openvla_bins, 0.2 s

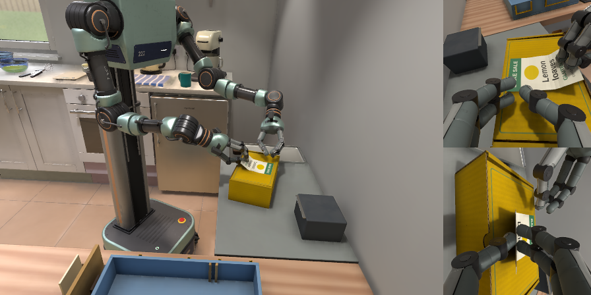R 79 38 919, 83 42 35, 55 -65 -52, 0, tips 0 -9 145, 12 7 146, -12 6 146. L 175 17 945, -17 87 -46, -94 -1 33, 4, tips 0 11 145, 12 -10 146, -12 -10 146. Base. Camera 562, 4 -89 -46

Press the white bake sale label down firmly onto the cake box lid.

128 128 128 128 128 128 0 128 128 128 128 128 128 128 128 128 128 128 128 128 128 128 9 128 128 128 128 128 128 128 128 128 128 128 128
